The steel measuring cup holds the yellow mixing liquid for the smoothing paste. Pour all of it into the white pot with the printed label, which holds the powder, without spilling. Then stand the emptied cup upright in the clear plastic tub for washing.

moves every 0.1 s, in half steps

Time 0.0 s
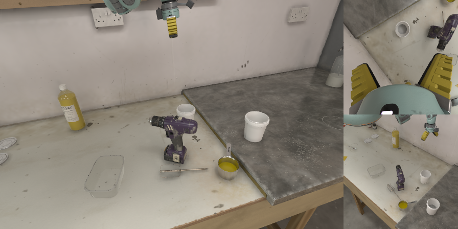C532 R501539462511599498498498400087e456492452

R500500500500500500460
R510500497498504497460
R524500490496512493460e519520507
R548502478490522487500
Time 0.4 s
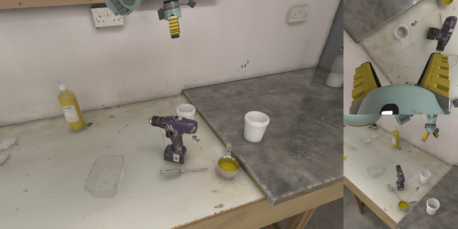C532 R504539460515599495492496400079e457494453

R570502465484532482460
R585504451480540479460
R590504441478544476460
R590504432477546474500
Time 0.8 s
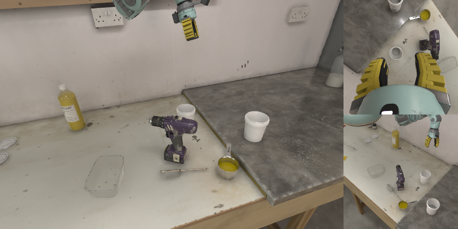C532 R522540450526593474462485409047e469501456

R585506428476546475500e562524502
R581508421476544475500e563522497
R575512419476542475500e564526489
R567518410477542477500e563534481
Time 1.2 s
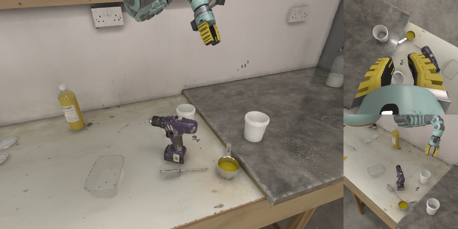C532 R539542433528581449432479429029e483507455

R558524406478540478500e564536475
R550532404480538482500
R541538405482538483500
R529548405485536486500
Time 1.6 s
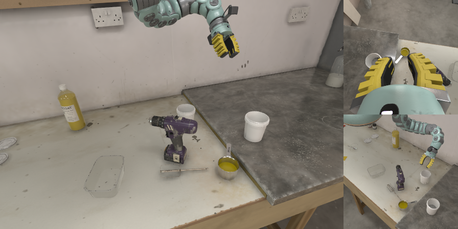C532 R549549413520569431413481455029e496516448

R520556409487534487500
R508566413493534488500
R498574419498534489500
R488584430504534488500
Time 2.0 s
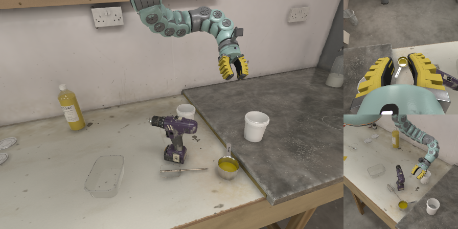C532 R550564395507564424403486480029e505525437

R479592442512534488500
R472594458518534487500
R474590476521534485500
R479574492520530486500
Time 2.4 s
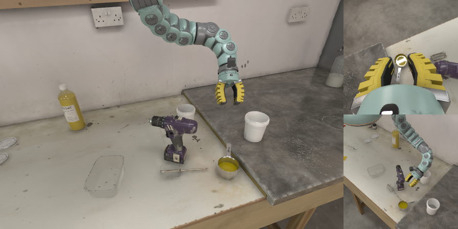C532 R545583387494573432400496504029e509531427

R485552502516522488500
R493528504512512493500
hold
R500502500502502499500
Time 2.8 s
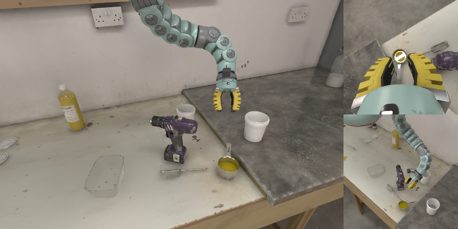C532 R543589388492577437401500512029e510532424

hold
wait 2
R498502501
R498512501e498514501
R500526500e500528500
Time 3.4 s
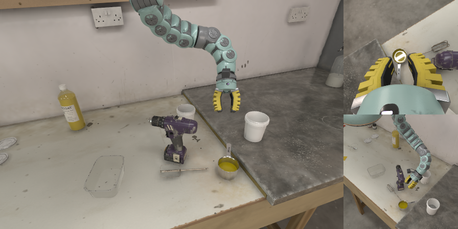C532 R543590388492578437401500512029e510533424

R500538500e500540500
R500546500e502544499
R500554500e502546496
R502548499e502544496
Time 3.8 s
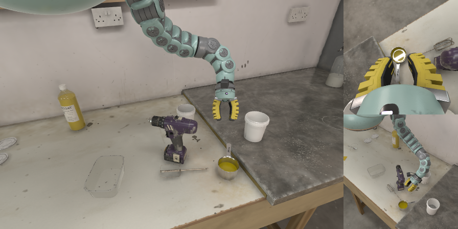C532 R543600388492577437401500512029e510542424

R502542499e500542500
R500544500e500544500
R500546500e500544500
R500542500e500544500
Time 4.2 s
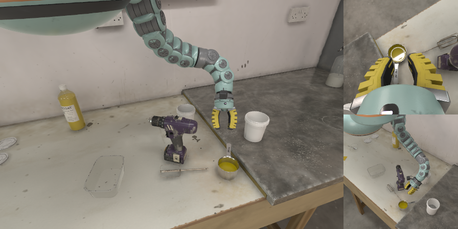C532 R543609388492577437401500512029e510551424

R502540499e500542500
R500542500e500542500
R500540500e498542501
R499540498e498542501
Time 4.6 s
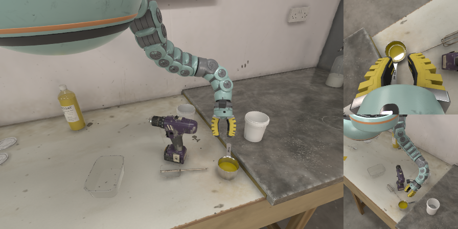C532 R543618388492577437401500512029e510560424

R500542500e500542500
R500542500e500542500
R500538500e498542501
R500530500e496540505
